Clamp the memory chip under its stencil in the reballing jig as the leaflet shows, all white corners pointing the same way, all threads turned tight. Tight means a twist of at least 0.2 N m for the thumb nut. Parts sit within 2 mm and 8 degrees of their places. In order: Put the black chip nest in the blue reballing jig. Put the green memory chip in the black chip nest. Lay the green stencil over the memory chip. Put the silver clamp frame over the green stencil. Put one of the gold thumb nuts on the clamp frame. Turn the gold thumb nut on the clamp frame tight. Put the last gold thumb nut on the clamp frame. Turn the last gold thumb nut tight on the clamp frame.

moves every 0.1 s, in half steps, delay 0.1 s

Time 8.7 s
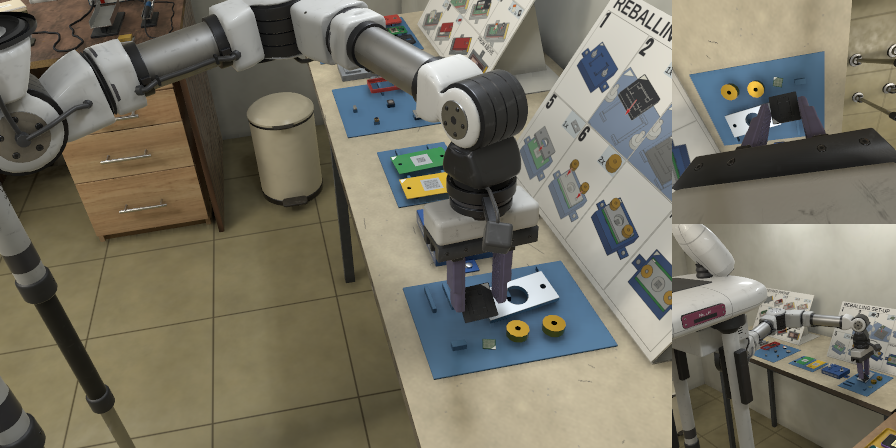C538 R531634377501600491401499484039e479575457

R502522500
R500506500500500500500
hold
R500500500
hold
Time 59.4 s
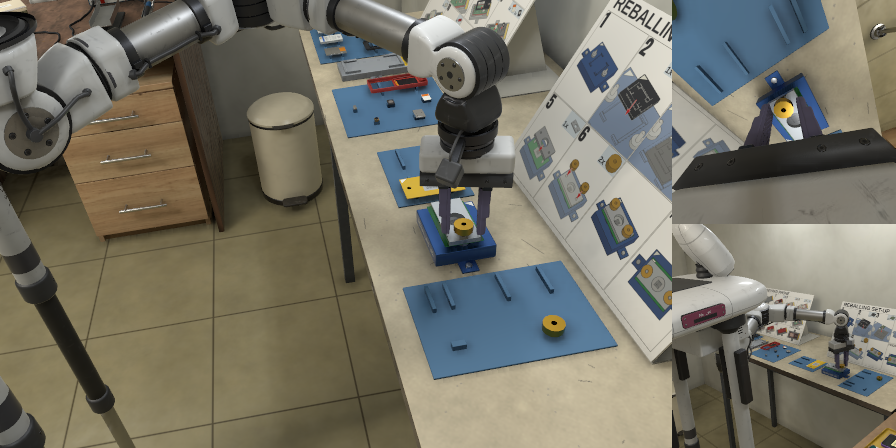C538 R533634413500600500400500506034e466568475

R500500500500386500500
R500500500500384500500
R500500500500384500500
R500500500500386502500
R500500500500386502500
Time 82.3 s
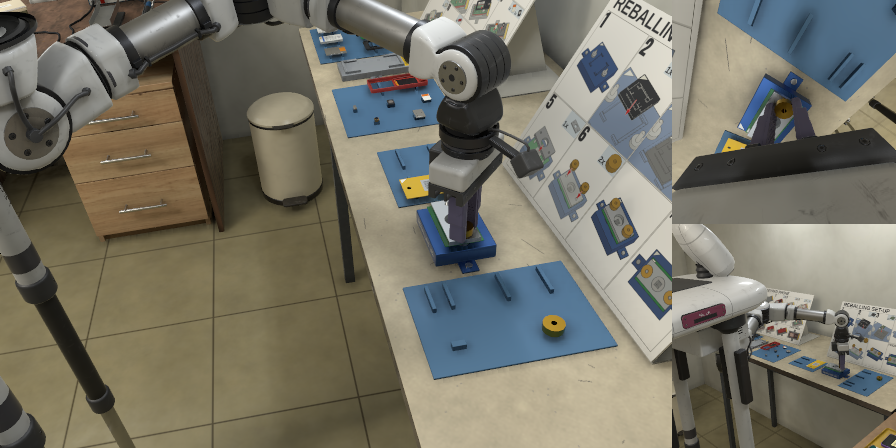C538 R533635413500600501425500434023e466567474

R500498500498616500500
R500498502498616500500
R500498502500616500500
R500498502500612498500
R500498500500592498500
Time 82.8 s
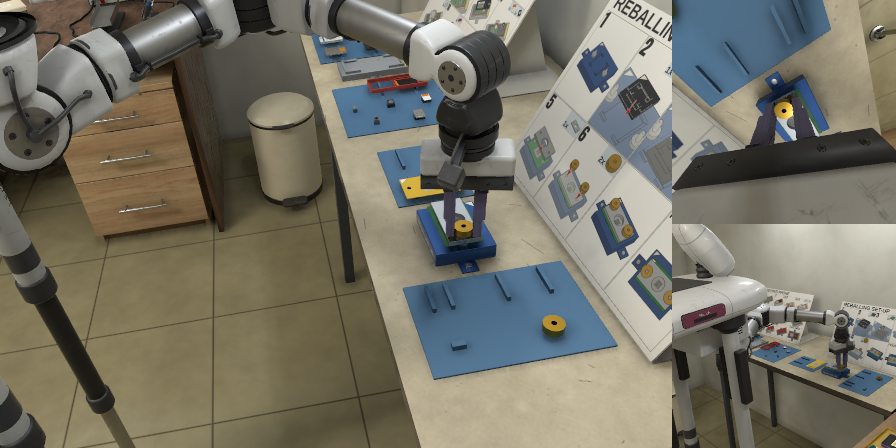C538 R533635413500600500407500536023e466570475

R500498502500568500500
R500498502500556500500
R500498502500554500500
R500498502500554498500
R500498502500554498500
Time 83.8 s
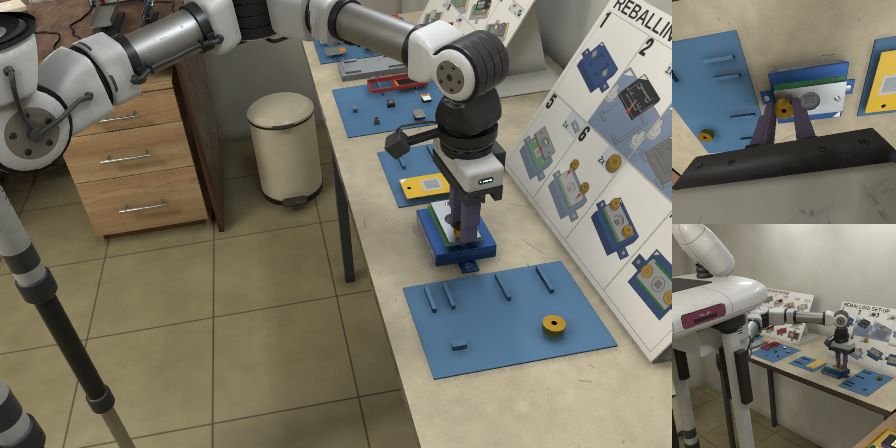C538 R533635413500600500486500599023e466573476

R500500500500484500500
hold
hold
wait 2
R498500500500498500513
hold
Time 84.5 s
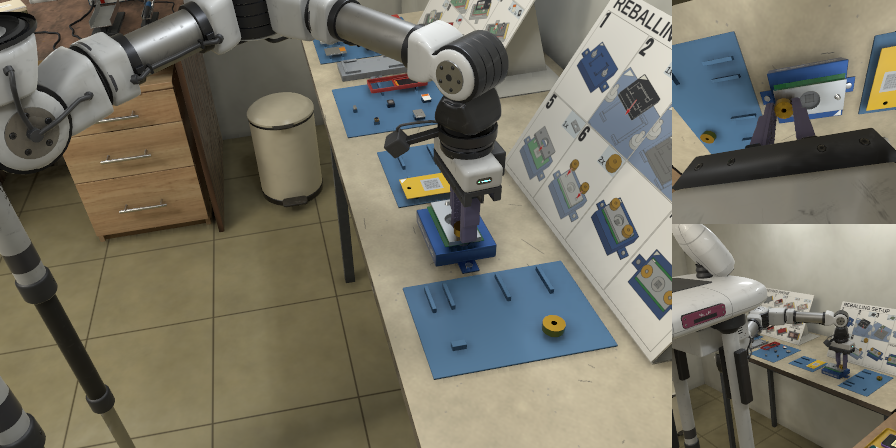C538 R533635413501600500480500598023e466573476

hold
R500500500
R502492500
R500476500
R504462494500488500504
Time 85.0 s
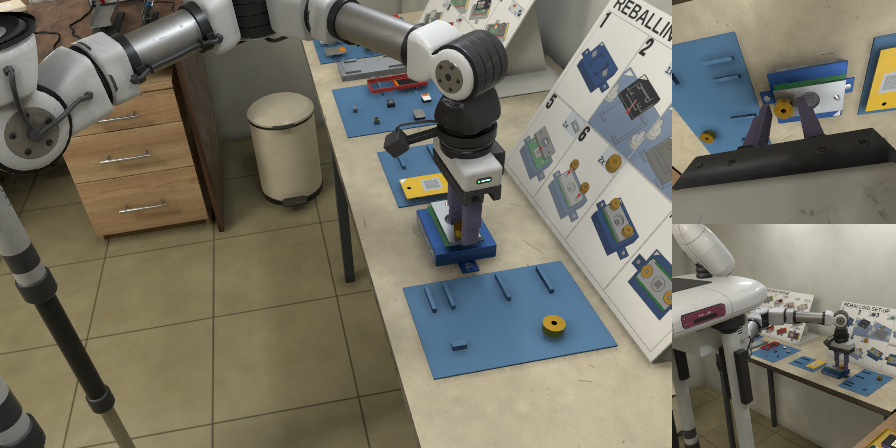C538 R533635413501600500479500598036e466572476

R511458479500464500500
R518468467500440502500
R522484459500424502500
R525498452500416500500
R525502452500412500500
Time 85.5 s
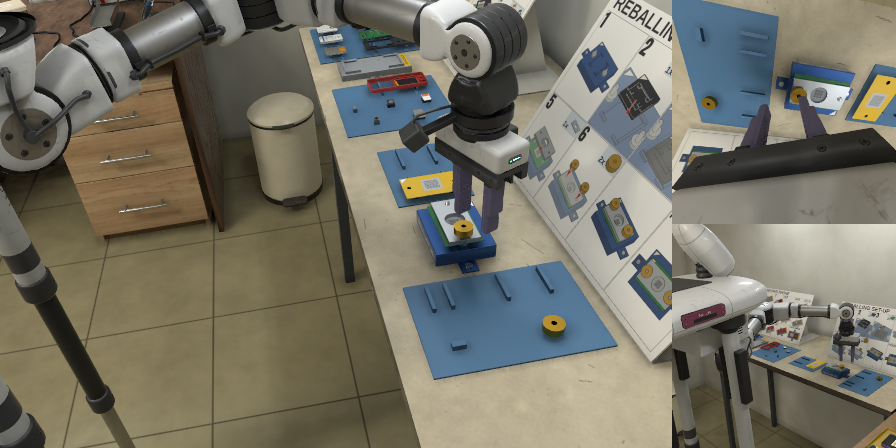C538 R536626406500600500442500582040e470567470

R525502452500412500500
R527502452500412500500
R527502452500412500500
R525502452500412500500
R525502452500412500500
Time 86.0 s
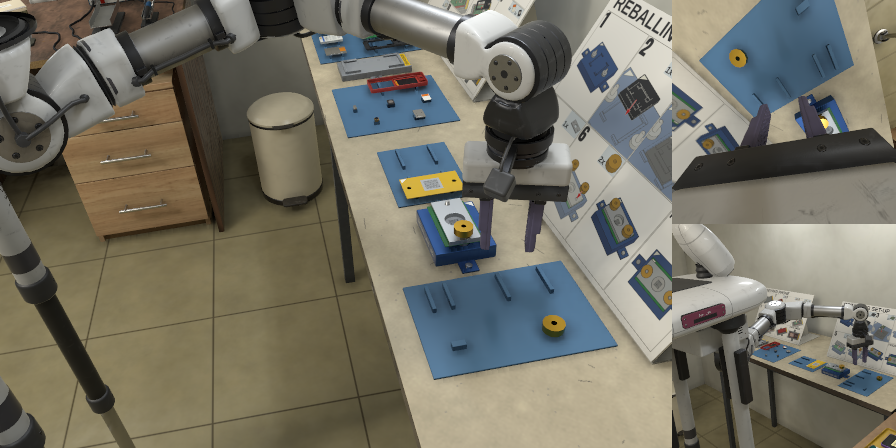C538 R543627393500600500401500512040e478565457

R525502452498412500500
R527502452500414500500
R527504452500414500500
R523512457500422498500
R516532467500440498500
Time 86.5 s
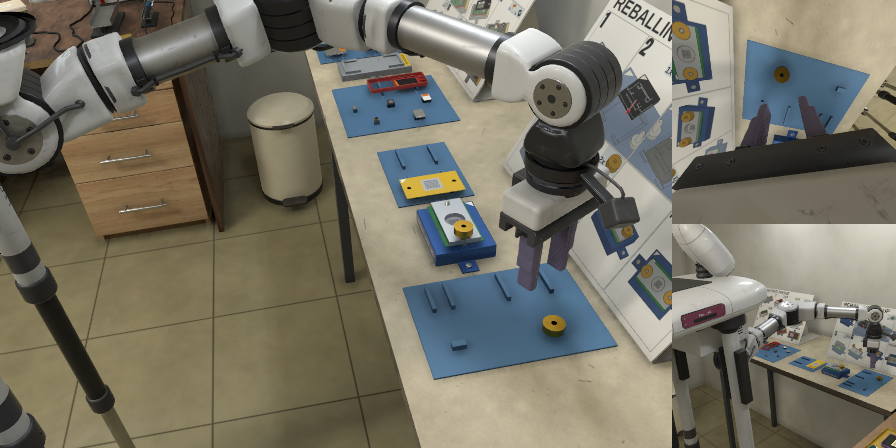C538 R551628378499600500429499430040e484565440

R511546479500462500500
R506546492500482500500
R502534498
hold
hold
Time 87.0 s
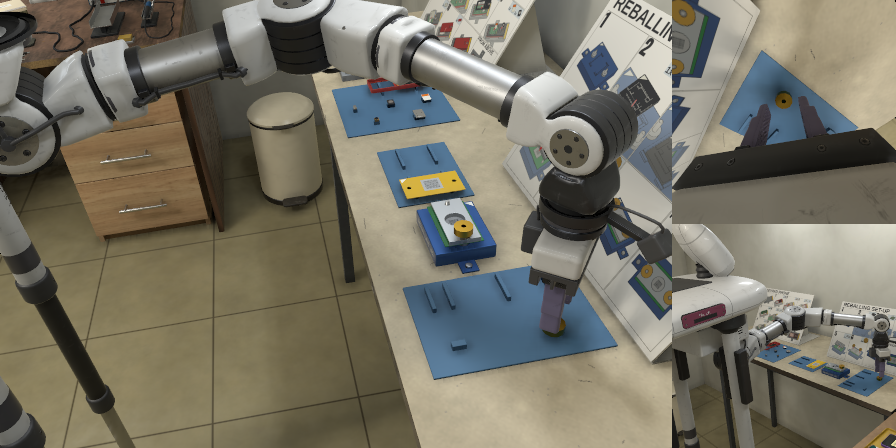C538 R553637375500600500448500415040e486570437

hold
R500510500
R500518500
R500520500
R500518500
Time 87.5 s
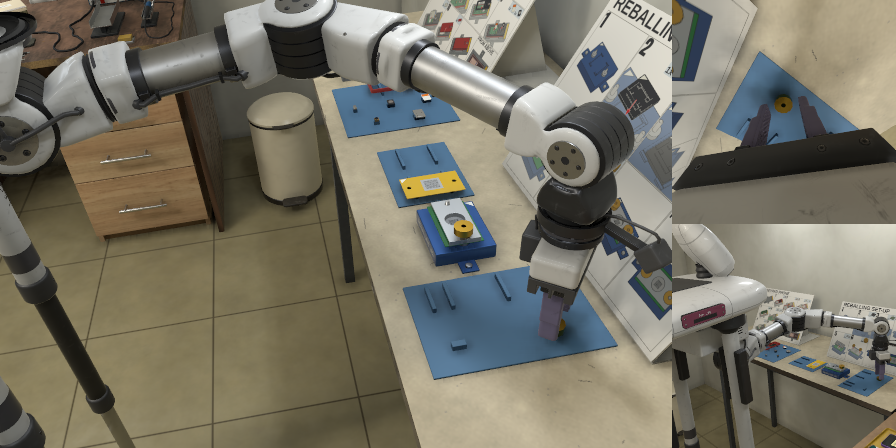C538 R553640375500600500448500415040e486571437

hold
R500504500
R500500500500500500474
hold
hold
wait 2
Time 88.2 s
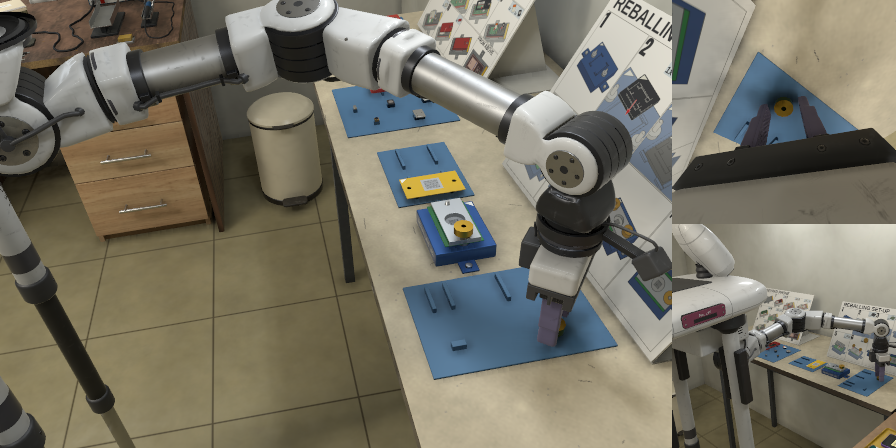C538 R553642375500600500448500415033e486572437

hold
hold
hold
R500482500
R500460502500498500500
R496430508500490500500
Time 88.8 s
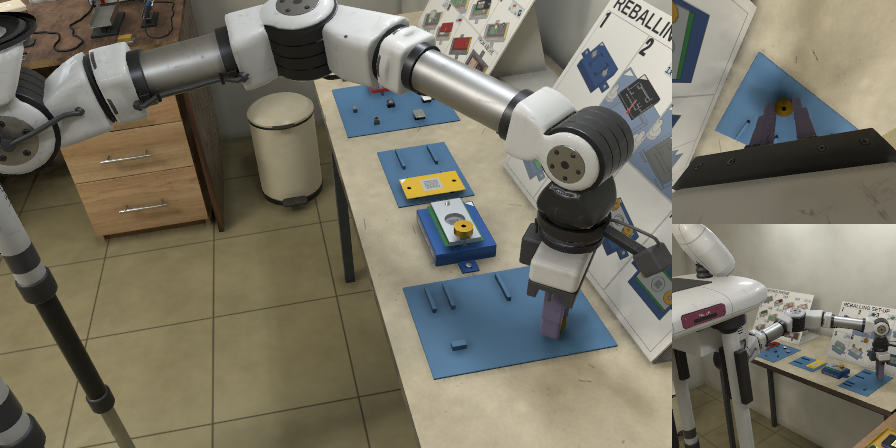C538 R553639375500600500448500415024e486571437

R491416521500476500500
R481440543500448500500
R472476564500422502500
R470496574500410502500
R471500576500408502500
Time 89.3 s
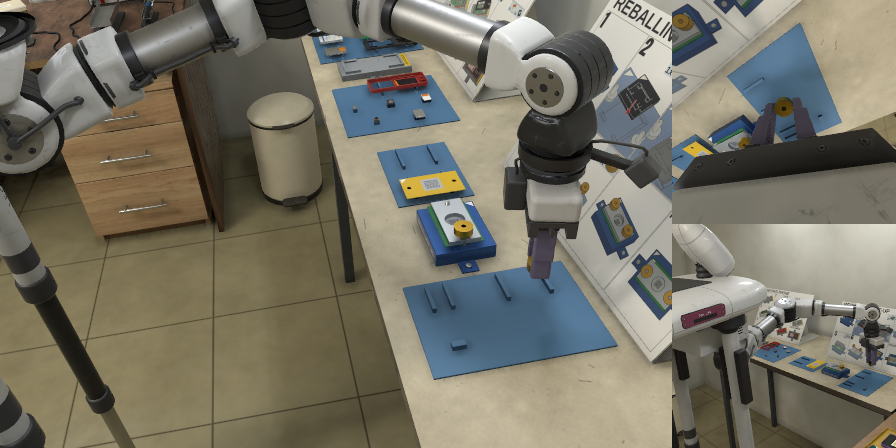C538 R548626386500600500491500400024e482562446

R468500574500408502500
R468498574500408500500
R466500574500408500500
R466500574500408502500
R468500574500408502500e461496552
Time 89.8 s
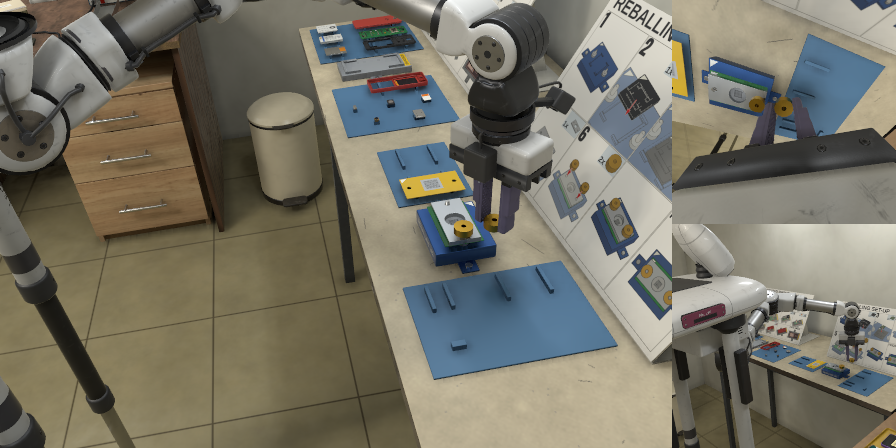C538 R539626408501600500577499436024e468553466

R470500574500408502500e457504555
R468500574500408502500e455494549
R470500570500412502500e457502547
R475506558502428500500e464510540
R483516545502446500500
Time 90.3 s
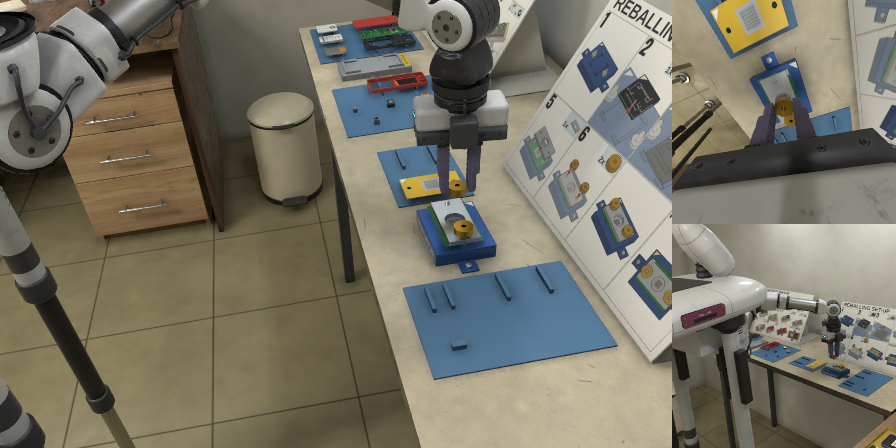C538 R531626427500600500599500511024e457554479

R489524525500470502500
R496528508500488502500
R500518502
hold
R500500500
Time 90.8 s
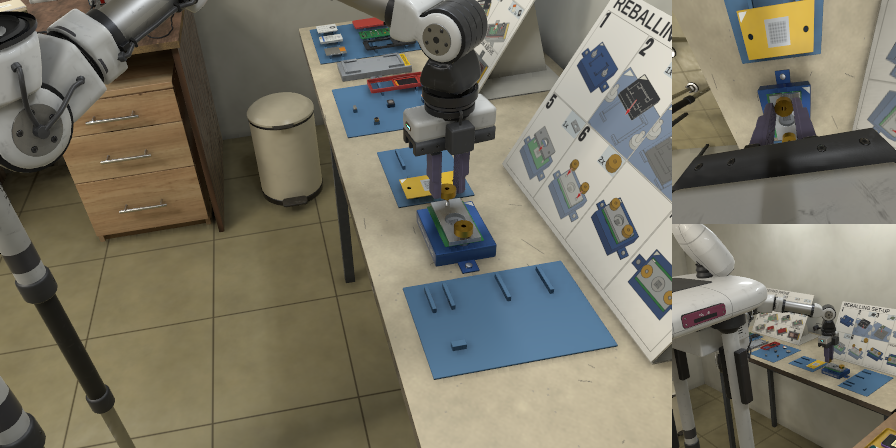C538 R530631431500600500597500525024e456555481

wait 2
R500502500
R502506500
R502508500
R500508500500508500500
R500504500500548498500
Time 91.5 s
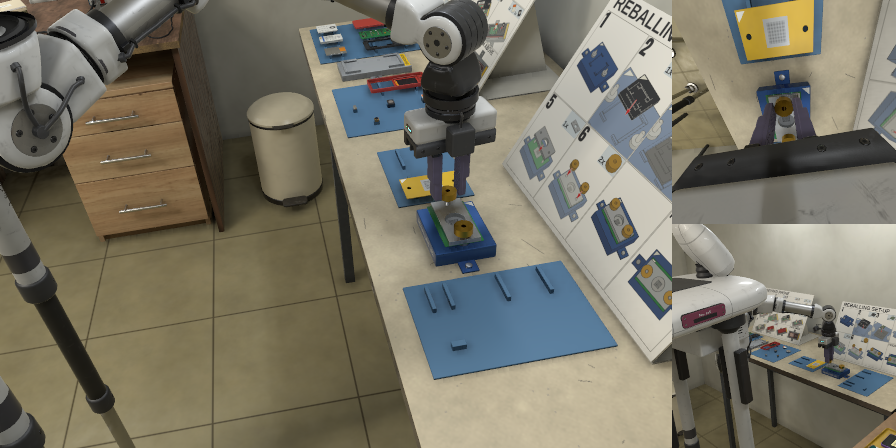C538 R531632431500600500597500525024e456556481

R500502500500594498500
R500500502500614500500
R500500500500616500500
R500500500500618498500
R500500500500618498500
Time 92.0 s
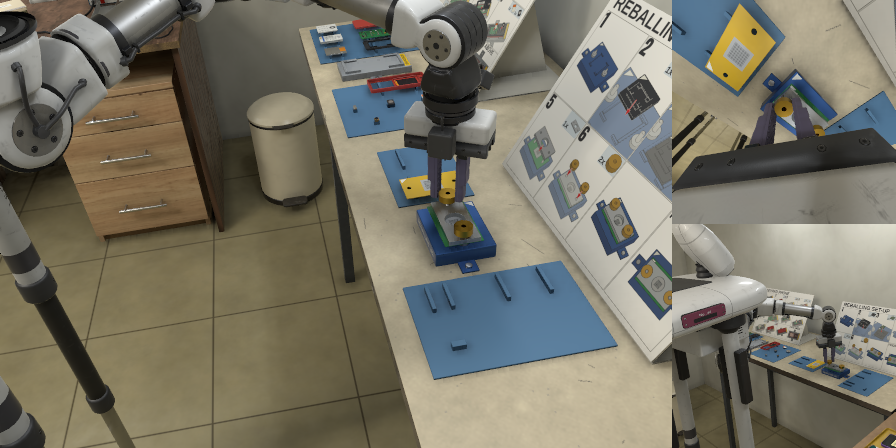C538 R531633431500600501586500448024e456560482

R500500500500618500500
R500500500500618500500
R500500500500618500500
R500500500500618500500
R500500500500618500500
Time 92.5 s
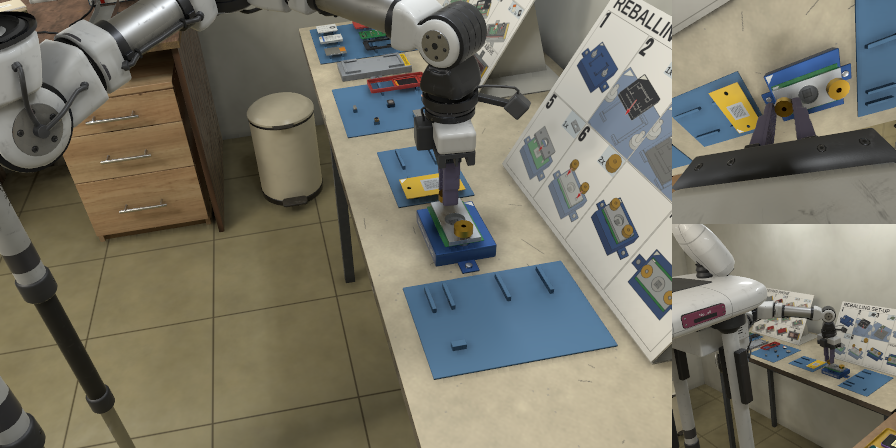C538 R531633430500600500491500400024e456565484

R500500500500618500500
R500500500500618500500
R500500502500618500500
R500500502500618500500
R500500502500618498500
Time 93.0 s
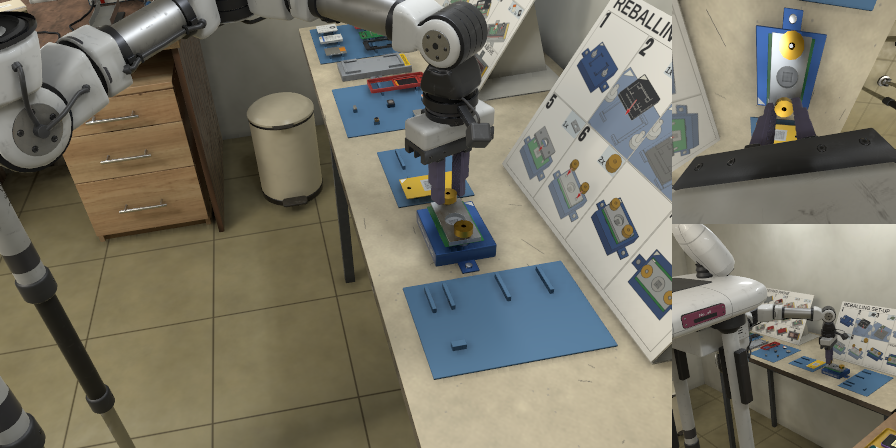C538 R530633430500600500403500474024e457570485

R500500502500618498500
R500500502500618500500
R500500502500618500500
R500500502500618498500
R500500502500618498500
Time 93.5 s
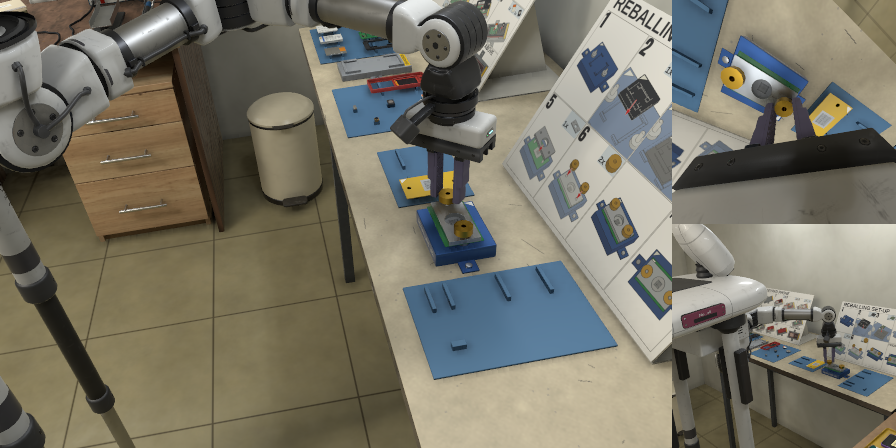C538 R530633430499600500434500575024e456572485

R500500502500618498500
R500500502500618500500
R500498502500610500500
R500496502500568498500
R500492502500524498500
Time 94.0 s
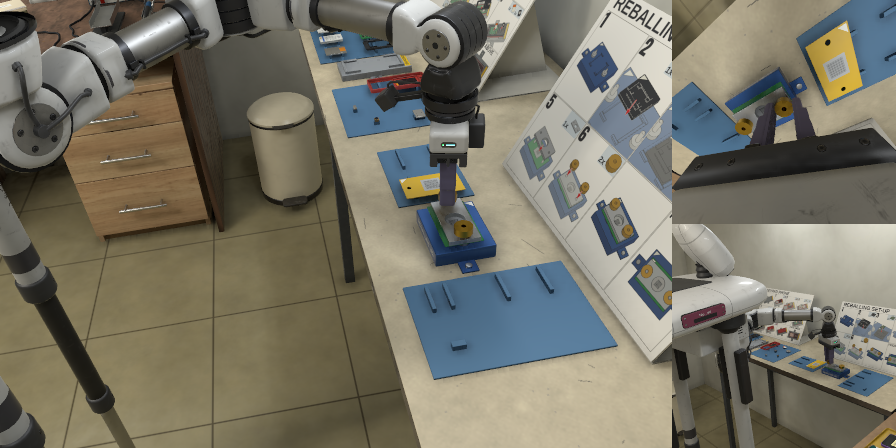C538 R530633430499600500526500597024e457574485

hold
R500492502502500500500
hold
hold
R500496502500500500510
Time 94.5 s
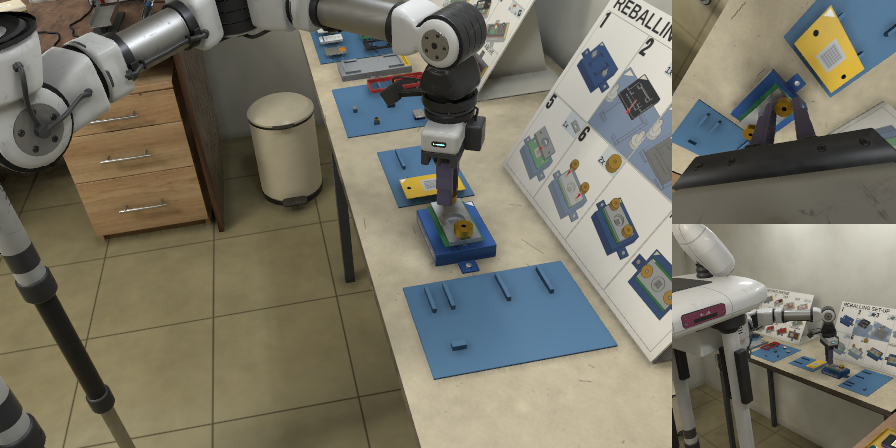C538 R530633430500600500537500593024e456574485

R500500500500494500500
R500504500500464500500e504506498
R502506500500430500500
R502504500500408500500
R500502500500396502500
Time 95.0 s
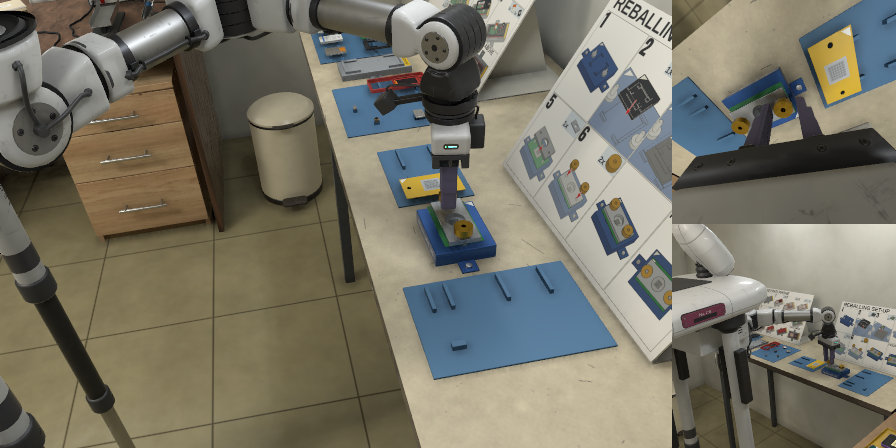C538 R531634431500600500492500600034e456575485

R498500498500390502500
R500500498500390500500
R500500500500390500500
R500500500500390500500
R500500500500390500500
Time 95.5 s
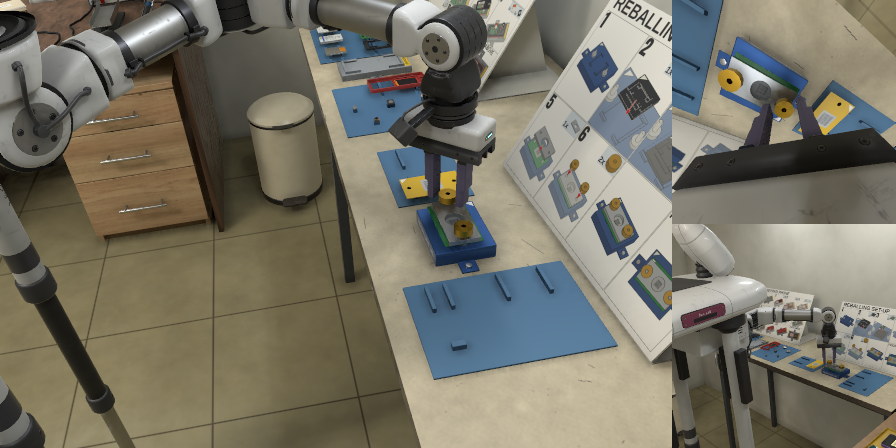C538 R530634431500600500410500544034e457572485

R500500500498390500500
R500500500498390500500
R500500500500392500500e498494500
R500500500500392502500
R500500500500390502500
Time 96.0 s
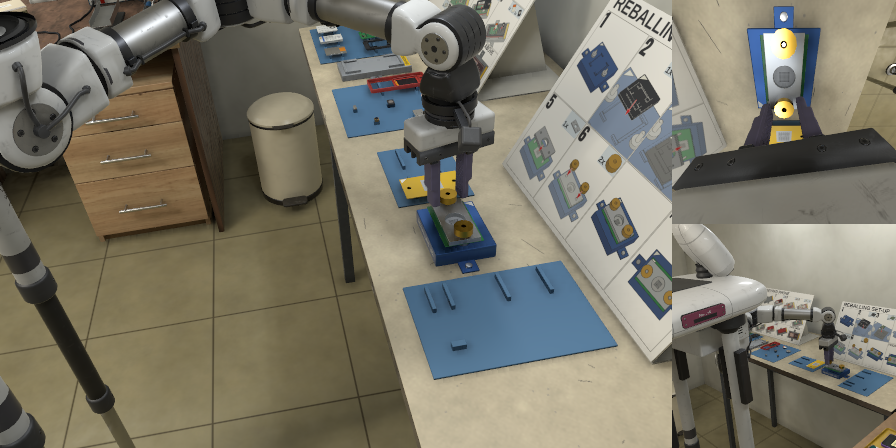C538 R530634431500600500416500446034e456570485

R500498500500390500500
R500500500500390500500
R500500500500390500500
R500500500500390500500
R500500500500390500500e500490498
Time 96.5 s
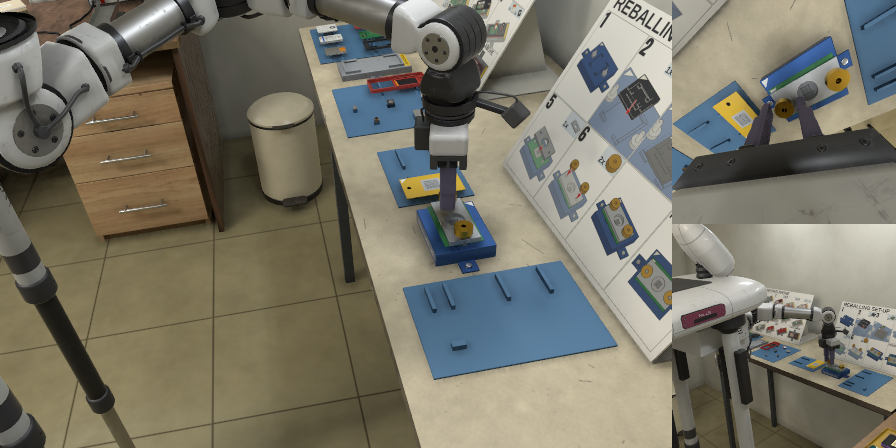C538 R531634431500600500504500400034e456566484

R500500500500390500500
R500500500500390500500
R500500500500390502500
R500500500500392502500
R500500500500392500500
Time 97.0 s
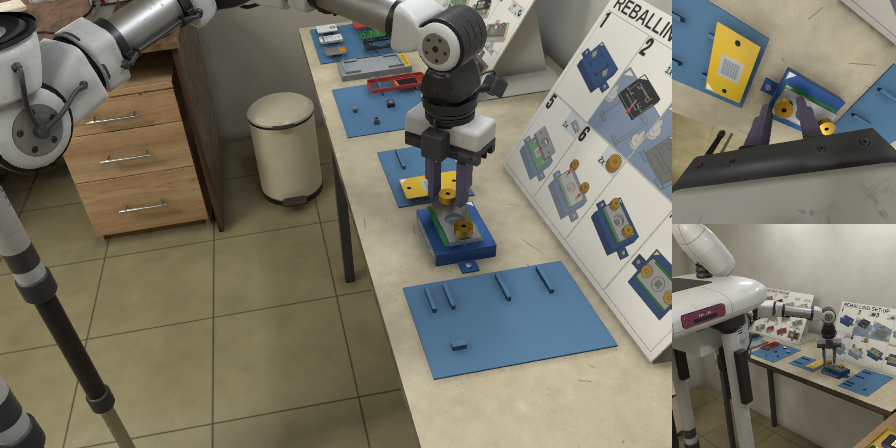C538 R530634431500600500588500453034e456562483

R500500500500390500500
R498500498500398500480
R500500500500436500500e500494498
hold
R500500500500496500500
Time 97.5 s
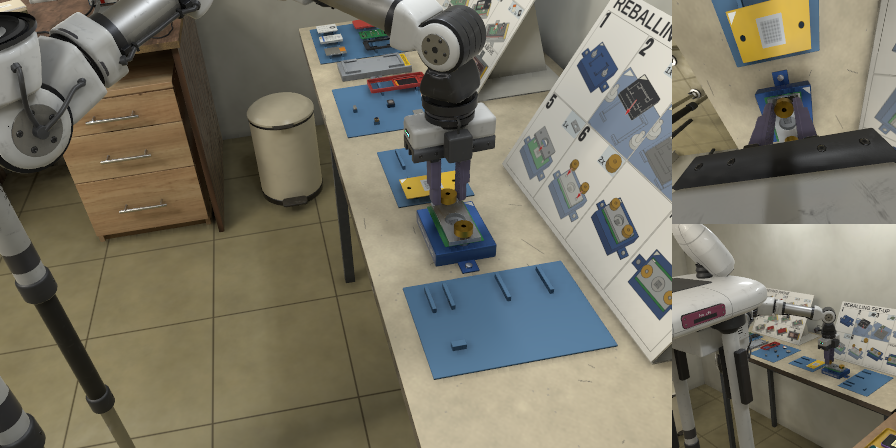C538 R531634431500600500598500520025e456559482

hold
hold
R500500500500546500500
R500500500500592500500
R500500500500608500500
R500500500500610500500
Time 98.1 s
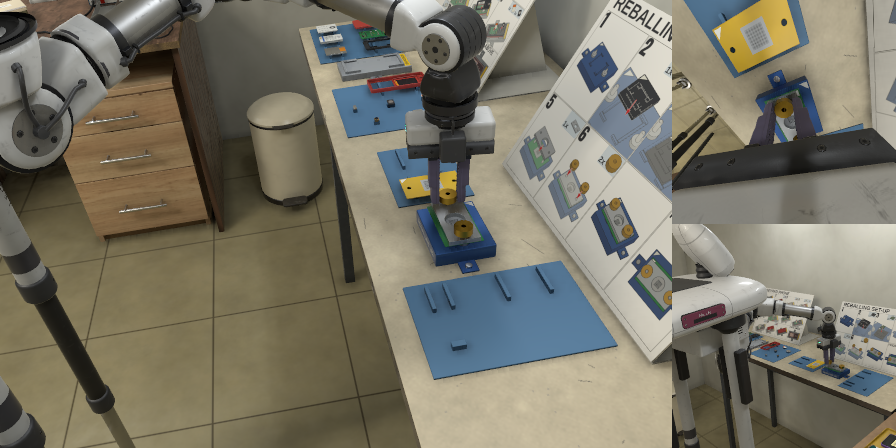C538 R530634430500600500597500477025e456561483

R500500500500610500500
R500500500500608500500
R500500500500608498500
R500500500500610498500
R500500500500610500500
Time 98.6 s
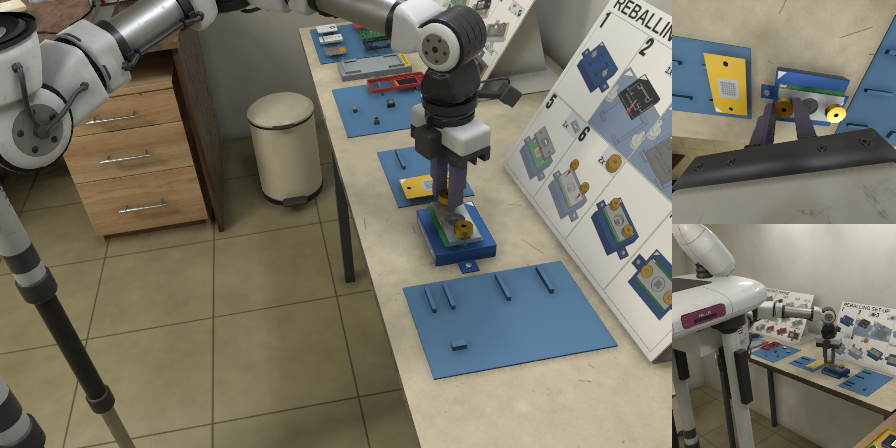C538 R530634430500600500531500405025e456565484

R500500500500610500500
R500500500500610500500
R500500500500610500500
R500500500500608500500
R500500500500608500500
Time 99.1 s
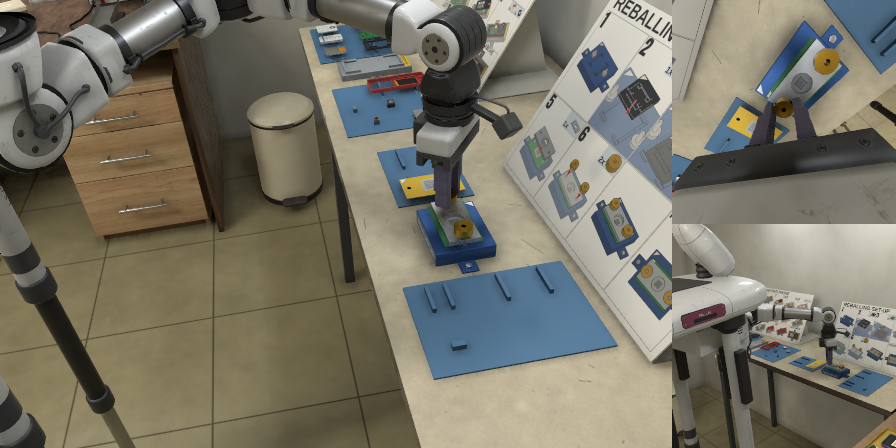C538 R530634431500600500442500419025e456568484

R500500500500610498500
R500500500500610498500
R500500500500610500500
R500500500500610500500
R500500500500608500500
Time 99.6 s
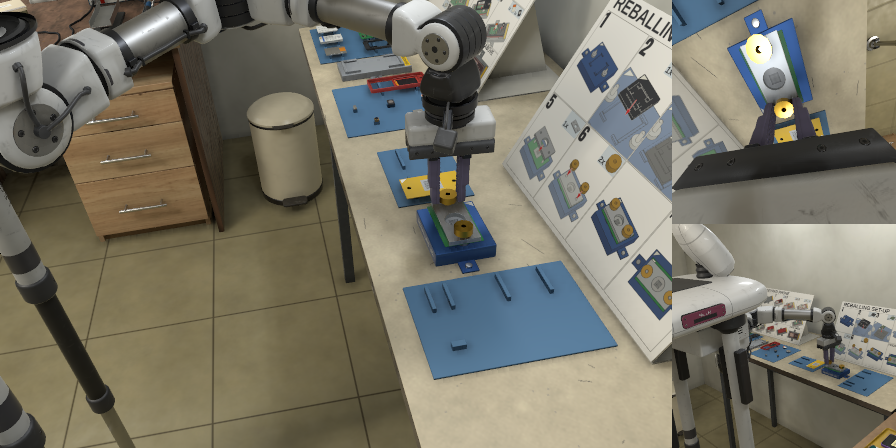C538 R530634431500600500402500519025e456572485

R500500500500608500500
R500500500500610498500
R500500500500610498500
R500500500500610500500
R500500500500610500500
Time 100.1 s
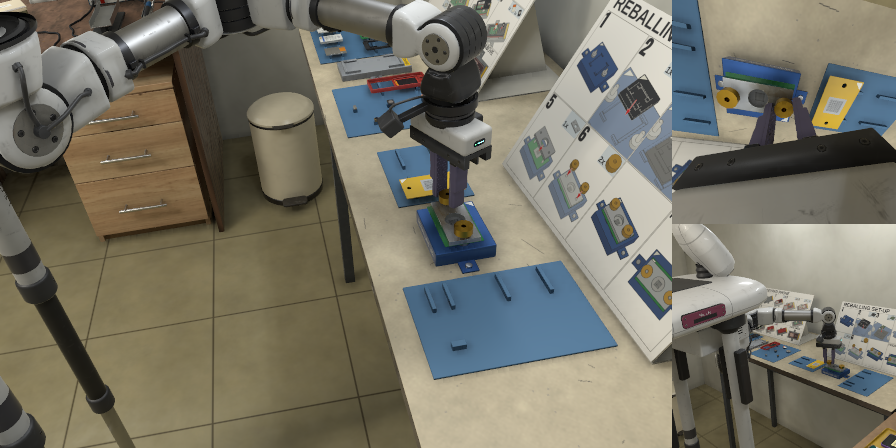C538 R530634430500600500465500594025e457574485

R500500500500608500500
R500500500500602500510
R500500502500564500500
R500500502500522500500
hold
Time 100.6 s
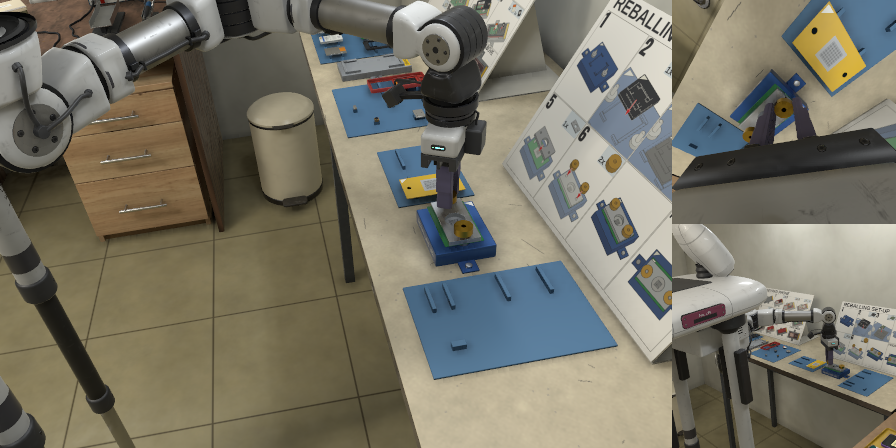C538 R530634430500600500542500591025e457575485

hold
hold
R500500498500492500500
R500500498500454500500e498508502
R500500500500414500500
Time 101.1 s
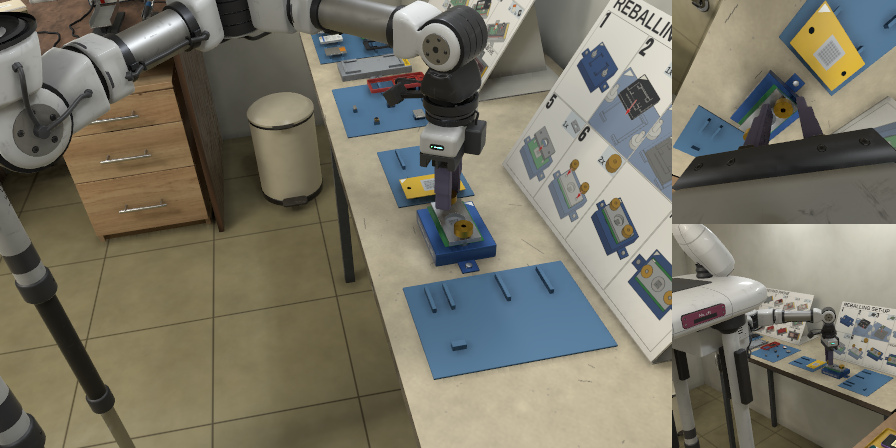C538 R530634430500600500537500593035e457575485

R500500500500394500500
R500500500500390500500
R500500500500390500500
R500500500498390500500
R500500500498390500500
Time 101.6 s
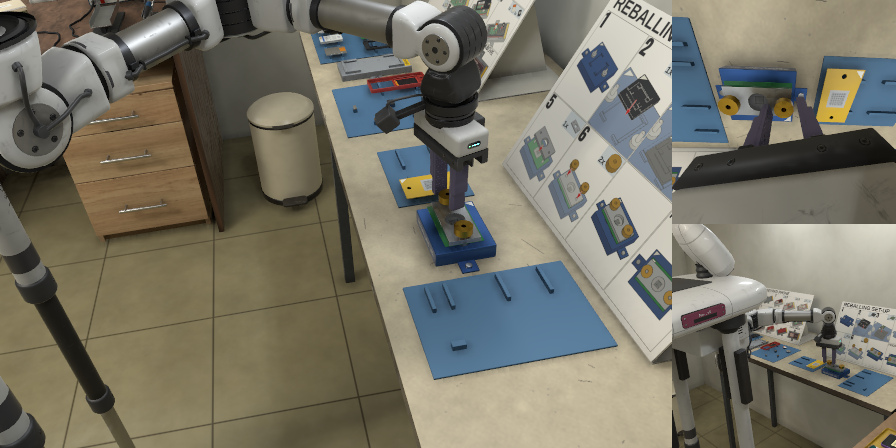C538 R531634431500600500451500587035e457574485

R500500500500390502500
R500500500500392502500
R500500500500392500500
R500500500500390500500
R500500500500390500500
